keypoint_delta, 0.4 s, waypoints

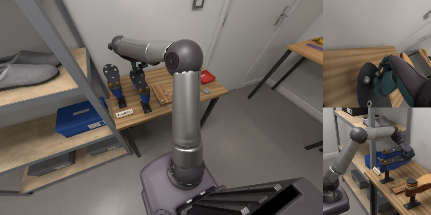R -139 458 644, 0 100 0, 48 0 88, 12, tips 17 28 106, 18 66 107, 7 43 74, -10 40 66, -21 39 60. Base. Camera 626, 0 79 61, 100 0 0

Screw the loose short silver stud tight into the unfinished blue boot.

R500500502533500494468501503t501500500i500500500m500500500r500500500l500500500 B500500500
